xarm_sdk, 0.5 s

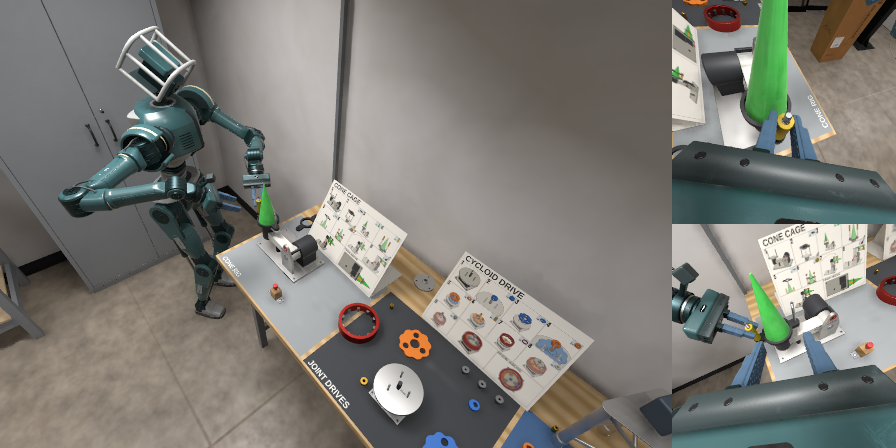R 434 -353 299, 67 46 -58, 56 -83 0, 53. L 473 -218 202, 26 -74 -62, -95 -33 0, 19. Base. Camera 893 -1258 1088, -7 74 -67, 99 13 5
right.set_servo_cartesian([434.1, -353.0, 299.0, 179.9, -54.7, 34.5])
right.set_gripper_position(406)
left.set_servo_cartesian([473.3, -218.3, 201.6, -179.8, -51.7, -71.1])
left.set_gripper_position(146)
base.move(0.0, 0.0, 0.0)

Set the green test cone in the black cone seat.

right.set_servo_cartesian([434.0, -352.9, 298.8, 179.9, -54.7, 34.5])
left.set_servo_cartesian([472.7, -217.6, 196.9, -180.4, -51.9, -70.7])
left.set_gripper_position(224)
base.move(-0.1, -0.2, 0.0)
